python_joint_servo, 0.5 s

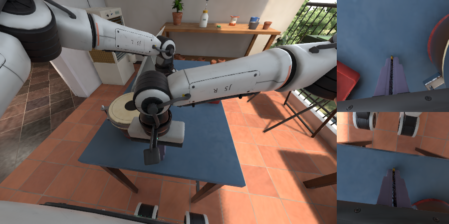R joints 104 2 -96 107 -78 80 -77, 303 60 29, 0 0 -100, 0 100 0, 3. L joints 114 9 -128 68 -54 71 89, 553 83 28, 0 0 -100, -70 71 0, 3. Torso joints 216. Base. Head 8 46. Camera 150 11 406, 69 10 -72, 14 -99 0
right.servo_j([1.818, 0.038, -1.683, 1.870, -1.361, 1.401, -1.341])
right.gripper.move(0.003)
left.servo_j([1.982, 0.158, -2.226, 1.184, -0.938, 1.246, 1.557])
left.gripper.move(0.003)
torso.move(0.216)
base.move(0.000, 0.000, 0.000)
head.move(0.140, 0.803)

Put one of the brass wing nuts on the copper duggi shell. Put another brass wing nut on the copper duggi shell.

right.gripper.move(0.000)
left.servo_j([2.028, 0.162, -2.201, 1.167, -0.916, 1.309, 1.544])
left.gripper.move(0.000)
